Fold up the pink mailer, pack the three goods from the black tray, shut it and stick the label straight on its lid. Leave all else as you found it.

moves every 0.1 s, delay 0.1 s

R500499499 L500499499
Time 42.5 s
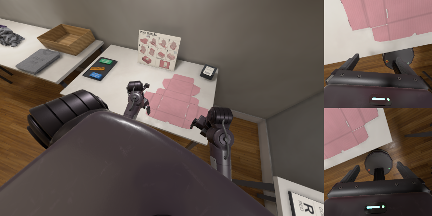C559 R552645296500600500579500439110e547623212 L465662347500600500579500439110e446621260 E537560

B504503504
R500500498 B513510516
B524519531
R499501504 B534528544
B541534552
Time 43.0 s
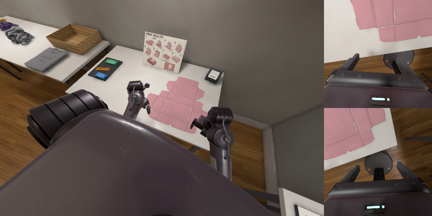C559 R552644298500600500579500439110e547623215 L465662348500600500579500439110e445622263 E537560

B544537556
B543536555
B538532549
B530525540
B520516527
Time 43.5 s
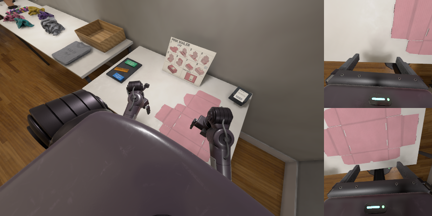C560 R552645295500600499579499439110e547623207 L465663346500600499579499439110e446621257 E537560

B509506512
hold
hold
hold
hold
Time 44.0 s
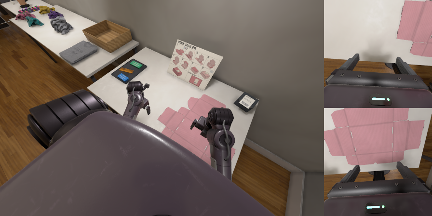C559 R552644296500600500579500439110e547623213 L465662347500600500579500439110e445621261 E537560

hold
hold
hold
hold
hold
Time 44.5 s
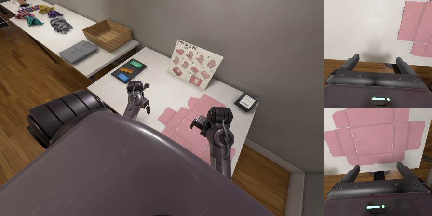C560 R552645296500600500579500439110e547623212 L465662347500600500579500439110e446621260 E537560

E499500
E484498
E455494
E421489
E396485
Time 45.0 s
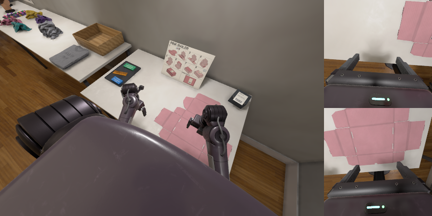C558 R542645304500600500588500452110e551623220 L448663340500600500588500452110e443622252 E528558

E387484
E399486
E429490
hold
hold
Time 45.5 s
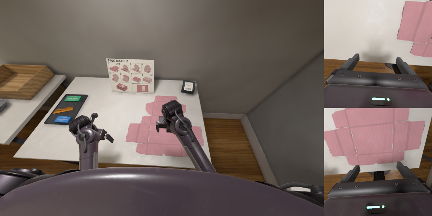C555 R507646315500600500600500496110e552624244 L407664305500600500600500496110e442623224 E502555

hold
hold
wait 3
L501499500
L503498503501502500500
L506497509501504500500
